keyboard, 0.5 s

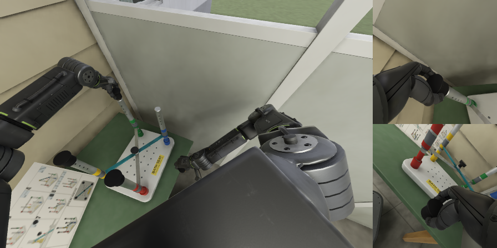R -21 718 189, 0 100 0, -98 0 22, 28, tips 13 19 104, 19 60 105, 5 60 105, -8 36 47, -19 35 43. L -334 403 449, 1 100 0, 12 0 -99, 29, tips 12 -19 104, 20 -61 105, 5 -61 105, -9 -36 47, -18 -35 42. Base. Camera 832, 0 82 57, 100 0 0

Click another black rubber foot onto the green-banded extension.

R> x15 L> a1 f6 w2 i2 l1 x15
